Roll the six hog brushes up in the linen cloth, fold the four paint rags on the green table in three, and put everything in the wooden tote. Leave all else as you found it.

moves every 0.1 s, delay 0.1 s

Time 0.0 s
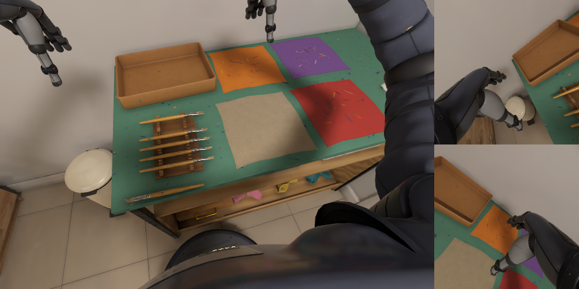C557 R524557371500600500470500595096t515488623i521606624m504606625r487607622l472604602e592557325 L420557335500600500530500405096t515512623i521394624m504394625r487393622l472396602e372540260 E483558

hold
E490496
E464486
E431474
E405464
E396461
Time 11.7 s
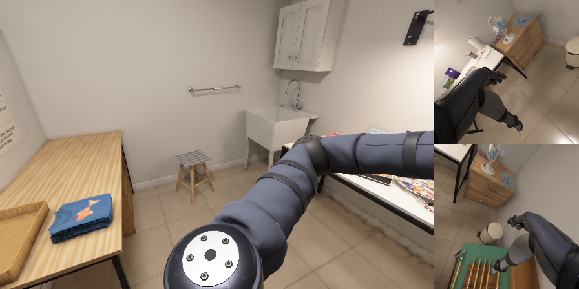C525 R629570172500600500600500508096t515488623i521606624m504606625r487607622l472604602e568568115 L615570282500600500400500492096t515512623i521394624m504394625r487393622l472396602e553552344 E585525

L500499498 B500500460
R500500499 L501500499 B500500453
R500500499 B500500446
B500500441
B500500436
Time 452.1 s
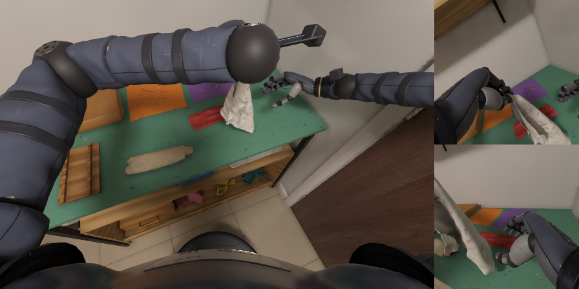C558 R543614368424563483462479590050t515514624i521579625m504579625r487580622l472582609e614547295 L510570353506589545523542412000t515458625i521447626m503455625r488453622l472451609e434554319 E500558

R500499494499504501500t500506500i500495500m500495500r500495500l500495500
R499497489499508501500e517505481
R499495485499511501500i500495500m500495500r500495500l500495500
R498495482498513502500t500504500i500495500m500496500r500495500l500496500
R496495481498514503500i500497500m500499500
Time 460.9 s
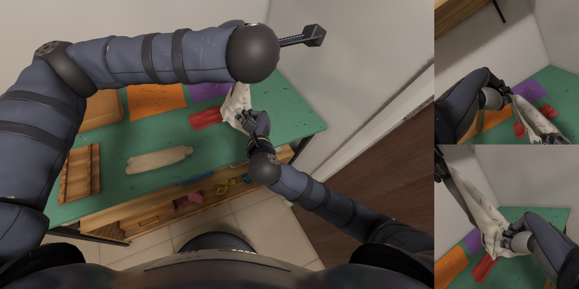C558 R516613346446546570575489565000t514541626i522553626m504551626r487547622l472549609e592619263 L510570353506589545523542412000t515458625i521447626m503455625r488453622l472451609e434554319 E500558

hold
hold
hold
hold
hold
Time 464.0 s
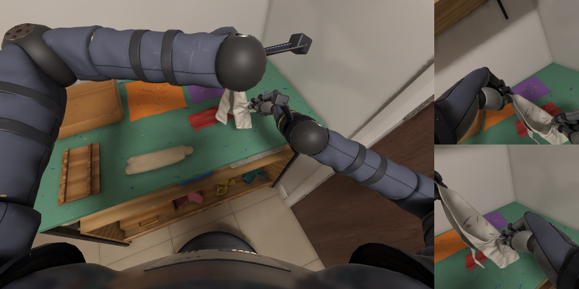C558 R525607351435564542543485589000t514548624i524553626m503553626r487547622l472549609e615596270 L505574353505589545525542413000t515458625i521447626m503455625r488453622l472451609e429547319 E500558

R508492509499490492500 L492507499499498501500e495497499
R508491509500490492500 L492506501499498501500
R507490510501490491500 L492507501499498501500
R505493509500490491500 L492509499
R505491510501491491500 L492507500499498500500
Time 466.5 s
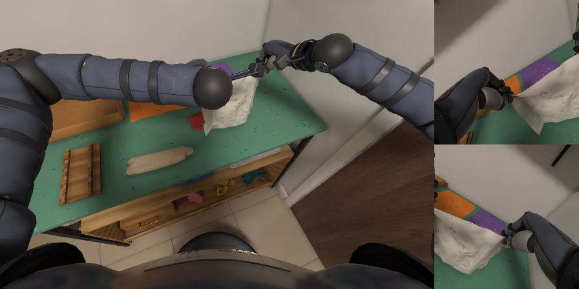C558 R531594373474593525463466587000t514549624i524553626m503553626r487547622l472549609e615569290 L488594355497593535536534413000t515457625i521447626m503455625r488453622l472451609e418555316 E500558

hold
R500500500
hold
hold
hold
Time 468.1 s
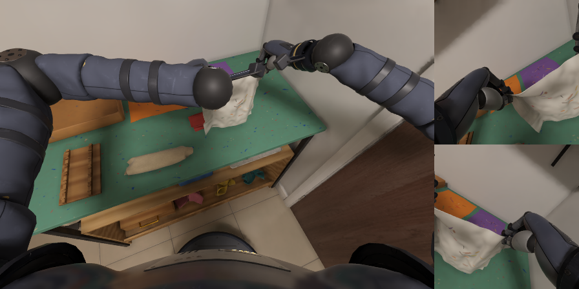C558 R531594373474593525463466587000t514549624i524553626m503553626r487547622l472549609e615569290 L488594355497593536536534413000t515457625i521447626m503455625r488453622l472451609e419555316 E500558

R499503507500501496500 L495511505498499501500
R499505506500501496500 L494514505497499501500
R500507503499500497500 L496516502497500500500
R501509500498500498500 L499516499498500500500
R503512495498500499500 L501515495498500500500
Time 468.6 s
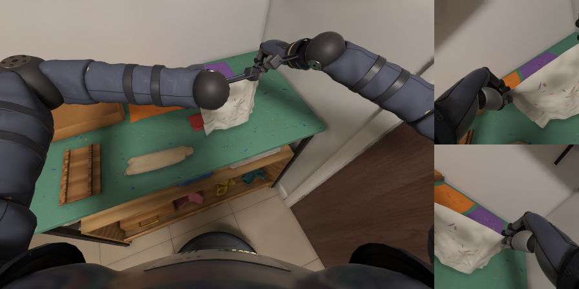C558 R531596376480595525463469587000t514549624i524553626m503553626r487547622l472549609e613569293 L486601357495595531537531412000t515457625i521447626m503455625r488453622l472451609e418558315 E500558

R504514492498500499500 L503513492498500499500
R505514490498500499500 L504512490498500499500e503506500
R504513489498500499500 L505512489498500499500e505503501
R504512488498500499500 L505512488498500499500e504507500
R505511487498500499500 L505511487498500499500e506508500
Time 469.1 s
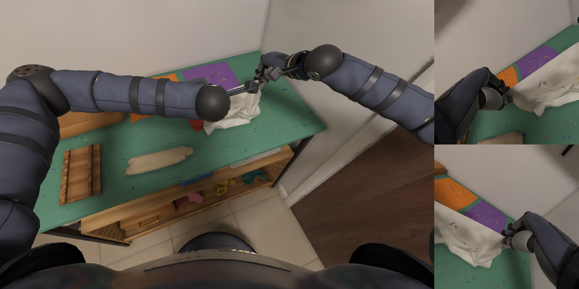C558 R533603373481596522462472588000t514549624i524553626m503553626r487547622l472549609e614571290 L487607353496596528538528412000t515457625i521447626m503455625r488453622l472451609e419562315 E500558

R506510487498500499500 L505510487498500499500
R506510487498500499500 L506509486498500500500
R506509487498500499500 L506509486498500500500
R505508486498500499500 L506509486498500499500
R506508486498500499500 L506508486498500499500t504468483
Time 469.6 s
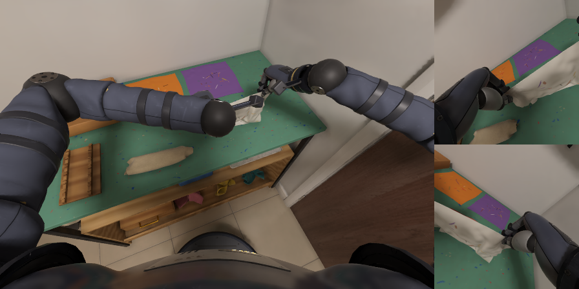C558 R536609365483597518462477589000t514549624i524553626m503553626r487547622l472549609e618572286 L491614345497597524538524410000t515457625i521447626m503455625r488453622l472451609e422566315 E500558

R505508485 L505508486498500499500
R506508485498500499500 L505508486498500499500
R506508486 L506508486498500499500e509498502
R506508486498500499500 L507508485498500500500e511490505
R506508486498500499500 L506507485498500500500e511491504
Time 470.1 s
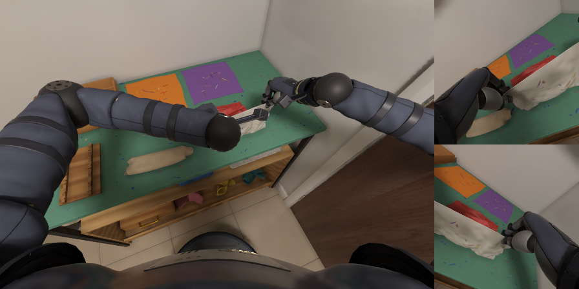C558 R539614357484598515462480590000t514549624i524553626m503553626r487547622l472549609e622572280 L494619337499598521538520410000t515457624i521447626m503455625r488453622l472451609e425569316 E500558

R506507485498500499500 L506507485498500499500e510493503
R506507485498500499500 L505507486498500499500e509497502
R505507485498500499500 L506506486498500499500
R505506486498500500500 L506506486498500500500
R505504488498500500500 L505505488498500500500
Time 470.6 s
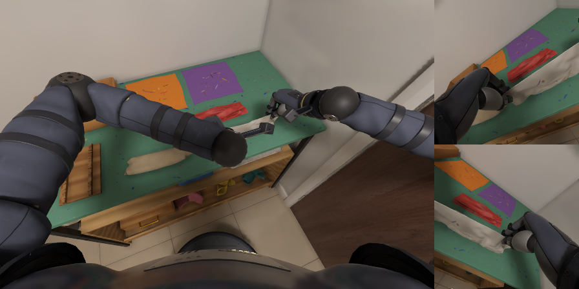C558 R543618348486598512462484591000t514549624i524553626m503554626r487547622l472549609e625572274 L498623329500598518538516409000t515457624i521447626m503455625r488453622l472451609e430567317 E500558

R505503490 L504504489
R503503492499499499500 L503503492
R502503494 L502502494499500499500
R501501496 L501501496
hold
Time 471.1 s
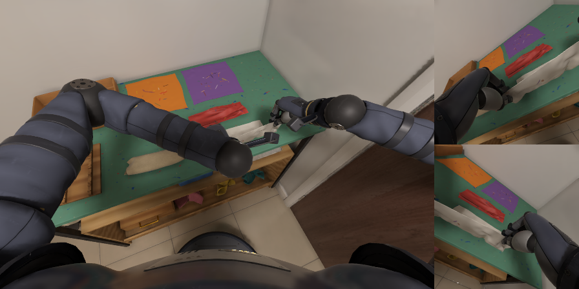C558 R545620344487599510461486591000t514549624i524553626m503554626r487547622l472549609e628571271 L500625324501599516538514409000t515457624i521447626m503455625r488453622l472451609e433571317 E500558

R500500500
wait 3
L500500500
R499499501 L500500502
R498499504 L498500505501500500500
R497499507 L496499508
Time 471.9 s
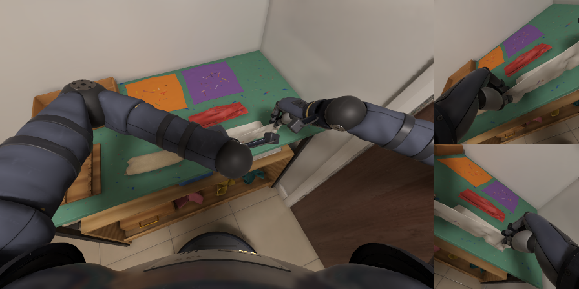C558 R545620343487599510461486591000t514549624i524553626m503554626r487547622l472549609e628571270 L500625324501599515538513409000t515457624i521447626m503455625r488453622l472451609e433571317 E500558

R496499509 L495499511501500501500
R496499511501500500500 L495499513
R496499512 L495499513e493492501
R495500512501500501500 L495499514501500500500
R495500512e495500509 L495500514
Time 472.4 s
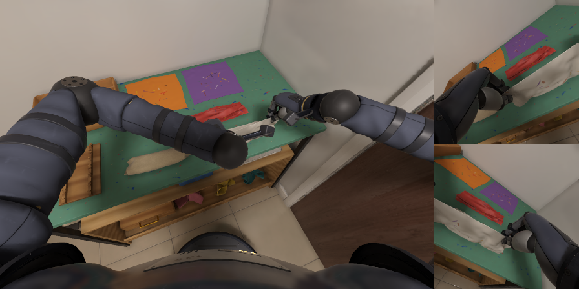C558 R543620348486599510461485591000t514549624i524553626m503554626r487547622l472549609e625572274 L498624329500599516538515409000t515457624i521447626m503455625r488453622l472451609e430568317 E500558

R495500513501500500500 L495500514501500500500
R495499513502500500500 L495499514
R496501512 L495500514501500501500
R496502513501500501500 L496502514502500501500
R496505513 L496505513
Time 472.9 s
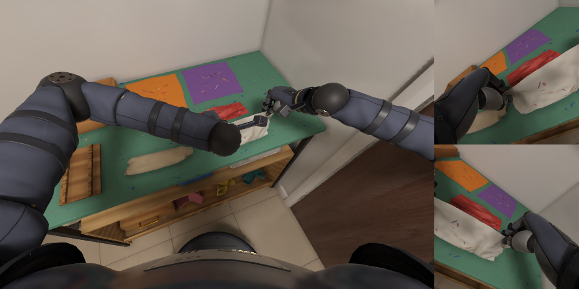C558 R540620355486598512461483591000t514549624i524553626m503554626r487547622l472549609e622574279 L495625338500598518538517409000t515457624i521447626m503455625r488453622l472451609e427566316 E500558

R497507512501500500500 L496508512501500500500
R497509511 L496509511
R497510510501500500500 L497509511501500500500
R498510510 L498510510e501501500
R498511510502500501500 L498511510501500501500
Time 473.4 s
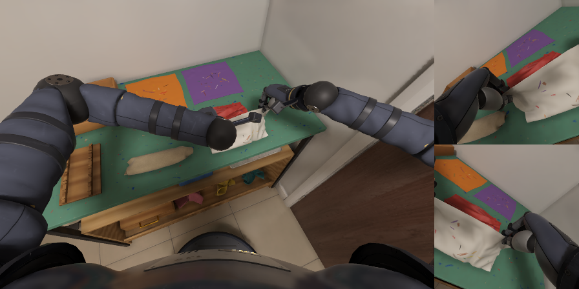C558 R539624362485598514461481590000t514549624i524553626m503554626r487547622l472549609e618577283 L493629345499598520538519410000t515457624i521447626m503455625r488453622l472451609e425568316 E500558

R498511510 L498510510
R497510510 L497510510501500500500
R497510511501500500500 L496510510
R497510511 L496510510501500500500
R497510510501500500500 L497510510
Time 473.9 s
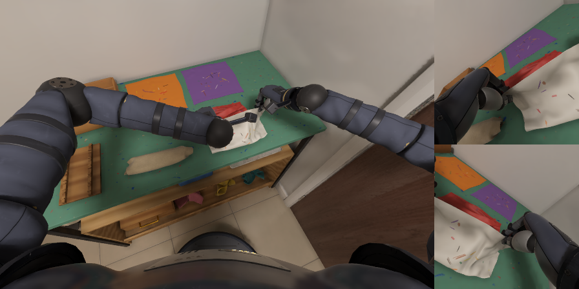C558 R537630368484597515462479590000t514549624i524553626m503554626r487547622l472549609e615580286 L491634351498598522538521410000t515457624i521447626m503455625r488453622l472451609e425569316 E500558

R497510510 L498511510501499501500
R497510510502500500500 L498511510502500501500
R498510509 L497510509e502501500
R497509508501500501500 L497509508501500500500
R498508507 L498508507
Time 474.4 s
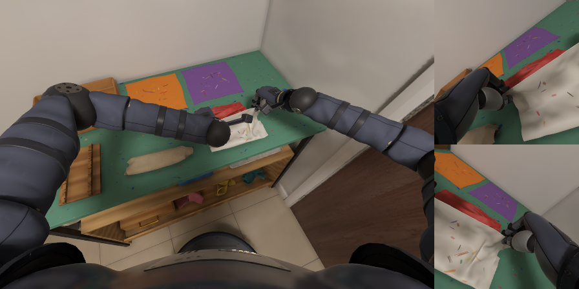C558 R536635373484597517462478590000t514549624i524553626m503554626r487547622l472549609e611583288 L490640356497597524538523410000t515457624i521447626m503455625r488453622l472451609e425571315 E500558

R498507506 L498507506
R498506505501500500500 L499505505501500500500
R499504503 L499504503
hold
R500500500 L500500500
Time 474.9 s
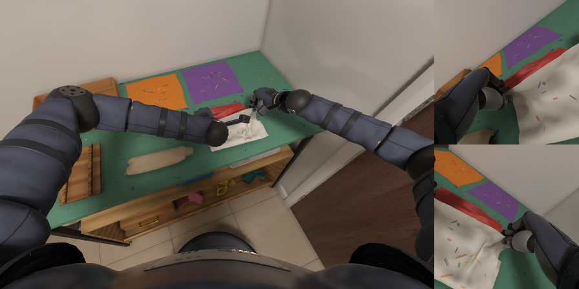C558 R534639377483597518462476589000t514549624i524553626m503553626r487547622l472549609e608586290 L489644359497597525538524411000t515457624i521447626m503455625r488453622l472451609e426573315 E500558

hold
R500500500
R500501499 L500500499
R501503498501500500500 L501502498501500501500
R502505496502500501500 L501504497502500501500
R503507494503500502500 L502505496503500501500
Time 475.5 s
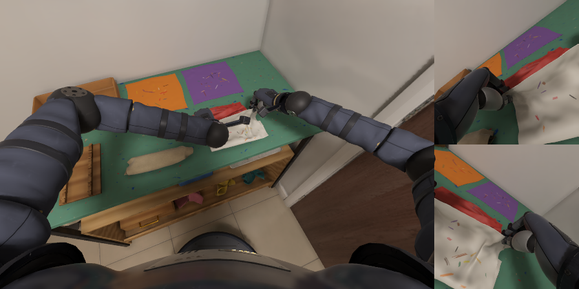C558 R535641376482596519462475589000t514549624i524553626m503553626r487547622l472549609e608586289 L489645359496596526538526411000t515457624i521447626m503455625r488453622l472451609e426573315 E500558

R503508492504500502500e505506490 L502506495503500501500
R503509491504500501500 L502506494504500502500
R503509491504500501500 L502506494504500502500
R504508491504500502500 L503505494504500502500
R504507490504500502500 L503505494504500502500
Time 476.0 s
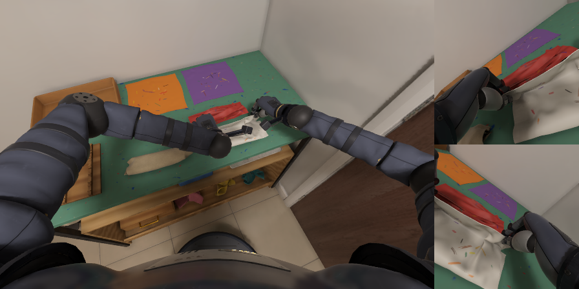C558 R536645372479594526463468587000t514549624i524553626m503553626r487547622l472549609e610590283 L490648356494594533537532413000t515457624i521447626m503455625r488453622l472451609e429577314 E500558

R505507490504500501500 L502504494504500502500
R504507490504500502500 L502504494504500501500
R504507490504500502500 L502504493504499501500
R504507489505500501500 L503504493505500502500e510504500
R504506489505500502500 L503503494505500502500
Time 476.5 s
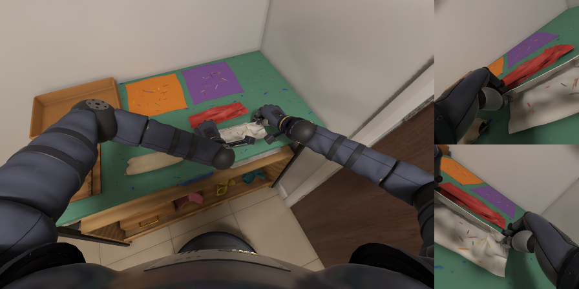C558 R539649367476591534464460584000t514549624i524553626m503553626r487547622l472549609e613596275 L492650353491591540536540416000t515457624i521447626m503455625r488453622l472451609e433580313 E500558

R505505489504500502500 L503502494504500502500
R504504490503500502500 L502503493503500502500
R504504491503500501500 L502503493503500501500
R503504492503500501500 L502502495503500501500
R503503493503500501500 L502502496502500501500e502509496
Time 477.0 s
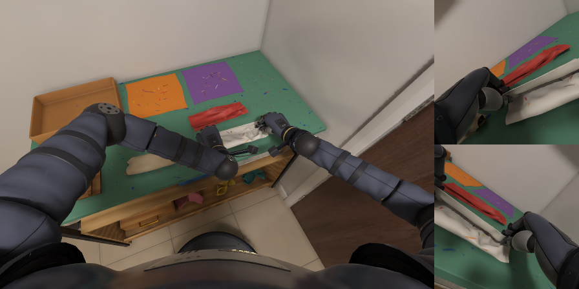C558 R541651362474588539465453581000t514549624i524553626m503553626r487547622l472549609e614601265 L493651350488588546534547419000t515457624i521447626m503455625r488453622l472451609e437583313 E500558

R502502494 L502501496502500501500e499512494
R501501496501500500500 Le499509495
R501500498 L499500499501500500500
hold
hold
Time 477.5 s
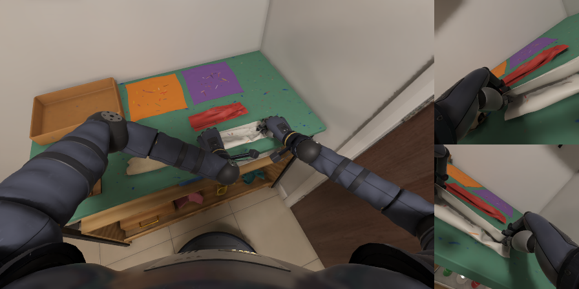C558 R542652360473587542466450580000t514549624i524553626m503553626r487547622l472549609e613604260 L494652349487586549534550420000t515457624i521447626m503455625r488453622l472451609e437587311 E500558

hold
R499500501t505528486i495482492m502489495l500501500 Lt504470484i498520491m502506496r500499500l500499501
R499499502t503513494i496491496m502496497r500506500l500505500 L500499501t502484492i499509496m501499499r500496500l498494501
R499498502t501491499i498505499m501506498r499516502l499512501 L499498503t501503498i500494500m500487501r499487500l499489501
R499498502t502485500i499509499m501511499r500513500l500516500 L499498503t500513500i500489500m500483501r500486500l500484500
R499498503t502482501i498513500m501510500r501507499 L499498502t500516501i500486500m501486500r500490500l501487500
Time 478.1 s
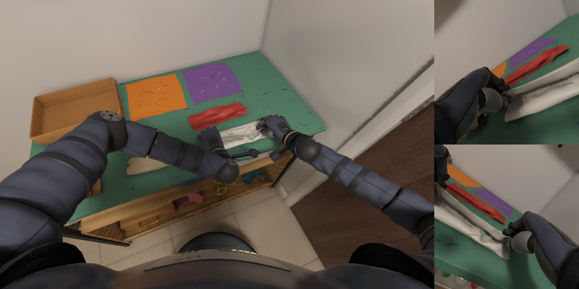C558 R542652360473587542466451580000t514549623i523555626m504555626r487553622l472554610e613603261 L493652349487586549534550420000t515457624i521446626m503452624r488449622l471446610e437587311 E500558

R499498503t501482501i498509500m500508501r501505499 L499498502i500491499m501489500r500492500l501493499
R499499502t499491501i499503500m500502500l501503500 L499499502t500505500i500498499m501496500l501497499
R499499501 L499499502
R499499501 Lt500499500l500499500
Rm500499500
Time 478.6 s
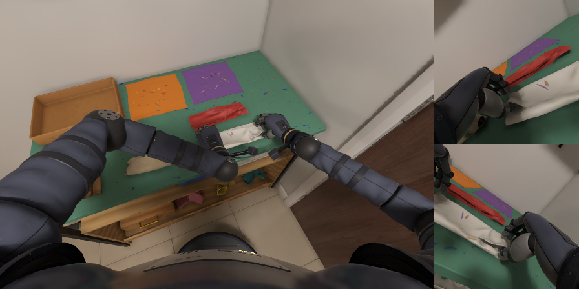C558 R541651362473587542466451580022t515528624i521565626m504565625r488564622l473567610e613603262 L493651351487586549534550420021t515471624i521435625m504435625r487435622l473433609e436586311 E500558

hold
Rt500501500
hold
R500499499497500499500 L501499498496500499500
R501499497493500498500 L502499495493500497500
R502498495490500496500 L503498492490500495500
R503499492488500495500 L504498490488500495500
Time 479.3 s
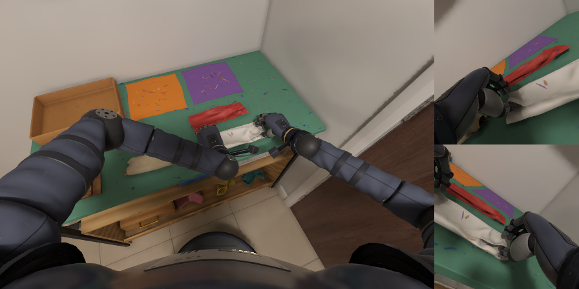C558 R541651361474589538465455582020t515530624i521565625m504564625r488564622l473567610e614600265 L493651349489589544535545418020t515471624i521436625m504436625r487435622l472433609e434585311 E500558

R504499491487500494500e510473520 L505498488487500495500e492495502
R505499490486500494500 L505499487486500494500e492496501
R505499490486500494500 L505499488486500494500e492497500
R504499489487500495500 L505499487488500495500
R503497490491500496500 L505497487491500497500
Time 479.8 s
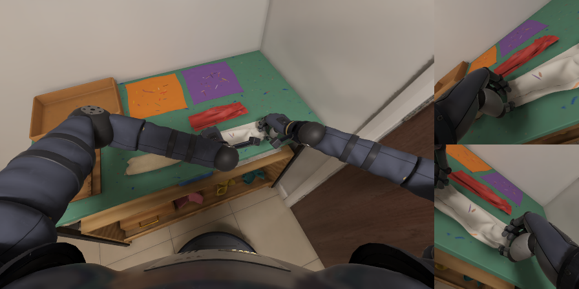C558 R544651356484597517462478590020t515530624i521565625m504564625r488564622l473567610e619587274 L496650343498597523538522410020t515471624i521436625m504436625r487435622l472433609e430583312 E500558

R504494491494500497500 L505495488494500498500
R503490493496500499500 L504491490496500498500
R502487495497500499500 L503487492
R500484498 L502485496499500500500
R500484501 L501485499
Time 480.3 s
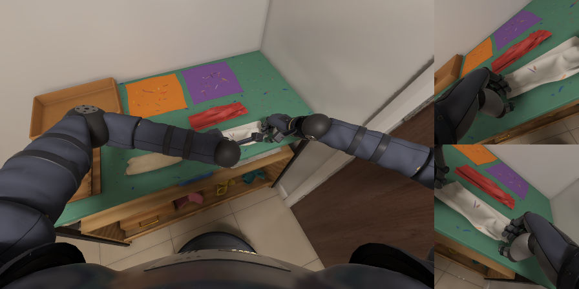C558 R546648350489599504461492592020t515530624i521565625m504564625r488564622l473567610e621582276 L499647336504599510539508408020t515471624i521436625m504436625r487435622l472433609e428583312 E500558

R499484503 L500484501
R498485505 L499485501e498490504
R497486506501500501500 L498486503e498489504
R496486507 L498487504501500500500
R496488508501500500500 L498487505
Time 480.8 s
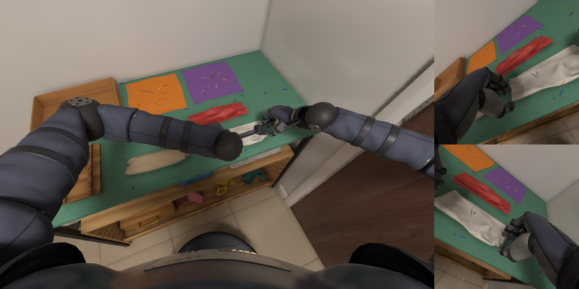C558 R545638352489599503461493592020t515530624i521565625m504564625r488564622l473567610e621579277 L499638336503600509539507408020t515471624i521436625m504436625r487435622l472433609e428578313 E500558

R496489509 L498489505501500501500
R496491509501500501500 L497491505501500501500
R497493508 L498493505501500500500
R498494506501500500500 L498495505501500500500
R498495505501500500500 L499496504
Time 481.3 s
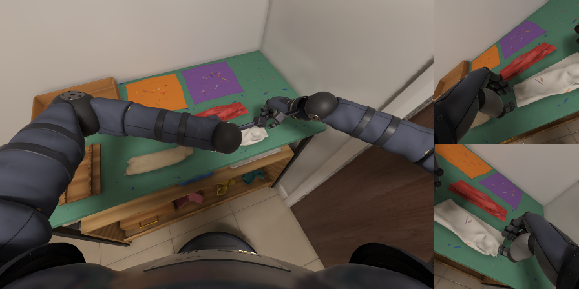C558 R543633356488599505461491592020t515530624i521565625m504564625r488564622l473567610e620578280 L498633339503599511539509408020t515471624i521436625m504436625r487435622l472433609e426575314 E500558

hold
L499499500
hold
hold
B501500501
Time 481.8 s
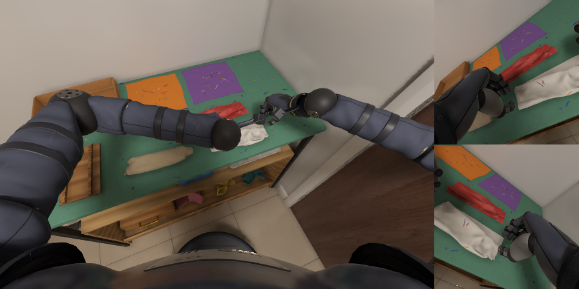C558 R543631358488599506461490592020t515530624i521565625m504564625r488564622l473567610e619578281 L497631340503599512539510408020t515471624i521436625m504436625r487435622l472433609e426575314 E500558

B510500510
B525501527
R498502504 L499502503500499500500 B538501543
B545502549
B544502549
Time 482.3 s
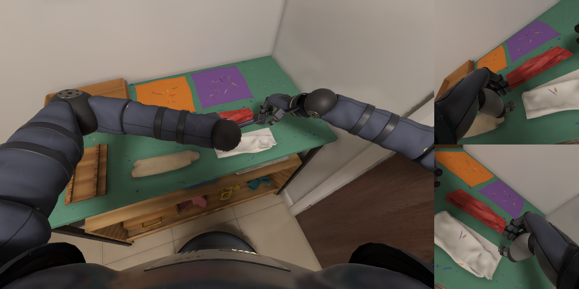C557 R542631359488599506461489592020t515530624i521565625m504564625r488564622l473567610e619578282 L497631340502599513539511409020t515471624i521436625m504436625r487435622l472433609e425575316 E500558

B535501538
B519501520
hold
R502496493 L502497494
hold
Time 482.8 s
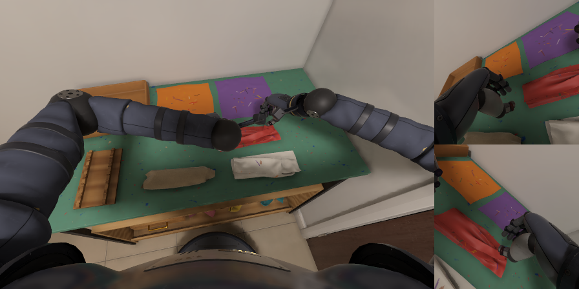C558 R542632357488599505461491592020t515530624i521565625m504564625r488564622l473567610e619578280 L497632339503599512539510409020t515471624i521436625m504436625r487435622l472433609e426575312 E500558

hold
hold
hold
hold
hold
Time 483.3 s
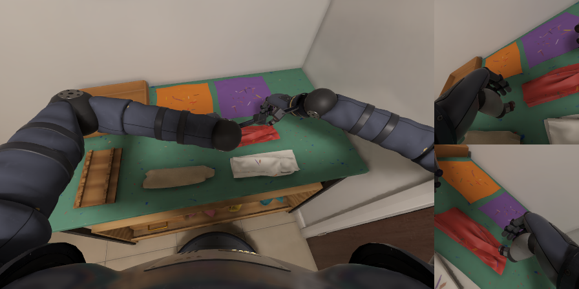C558 R543632358488599505461490592020t515530624i521565625m504564625r488564622l473567610e619578280 L497631340502599512539510409020t515471624i521436625m504436625r487435622l472433609e426575313 E500558

L500500500500501500500
Rt500499500m500501500r500501500 L500501501500500500500t500501500i500499500m500499500r500499500l500499500
R502500504500501500500t500491500i500509500m500509500r500509500l500509500 L501500505500500500500t500509500i500490500m500490500r500490500l500491500
R505500509500502499500t500482500i500517500m500514500r500516500l501513500 L504499512500502500500t500518500i500482500m500486500r501486500l500484500
R507500515500502499500t500483500i500517500m500514500l500516500 L507500520500504501500m500485500
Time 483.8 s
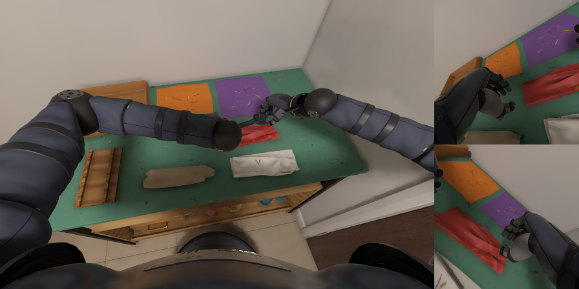C558 R543631358488599506462490592023t515528625i521566626m504566625r488566622l473568610e619578281 L498631341503599512539510408024t515473624i521434625m504433625r487433622l472431609e426575314 E500558

R509501520500503499500m500511500r500511499l500511499 L509501526500506501500m500490500r500490500l501492500
R511501523500504499500 L510501530500506500500m500494500l501496500e505493503
R511501523500504499500 L509501531500506500500l500497500e508491504
R510502523501504499500 L509502531499506501500m500499500r500498500
R510503524500504499500 L509502531499506501500
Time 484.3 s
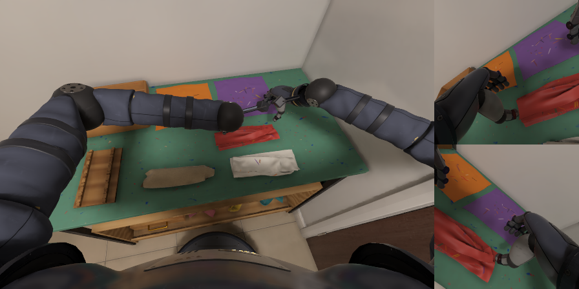C558 R548632369490599506467491594056t515511625i521583626m504582625r488583621l473585609e616578285 L502632355502599511530510405056t515489624i521418625m504417625r487418622l473415609e429572316 E500558

R510504525500504498500 L509503531500506500500
R509504525500504498500 L508505531500506500500
R508506525500503499500 L507506531499505500500
R507506526500503499500 L507506531499505500500e514499501
R506507526500503498500 L505508531500504500500e515499501
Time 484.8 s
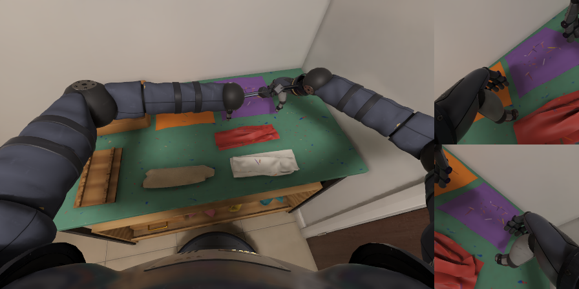C558 R553634383493600506474492596057t515511625i521583626m504582625r488583621l473585609e610579292 L507634373502600509519508402057t515489624i521418625m504417625r488417622l472414609e436571317 E500558

R504509526500502499500 L504509531500504500500
R503511526499502499500 L502511531499503500500
R501511527499502499500 L500512531499502499500
R499513526499501499500 L499514528498501499500
R497517524499500499500 L497517525498500500500e527513493
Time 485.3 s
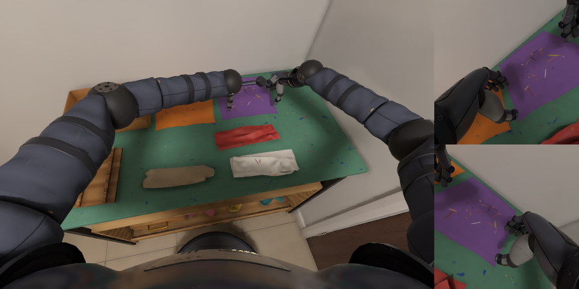C558 R555639396495600505478494597057t515511625i521583626m504582625r488583621l473585609e598580301 L509639388502600507512506401057t515489624i521418625m504417625r488417622l472414609e446573316 E500558

R497519520499500499500 L497520520498500500500
R498520516499501499500 L497522514
R499519510499501500500 L498520509500500499500
R499516504500500500500 L499518504
R500513501 L500514501
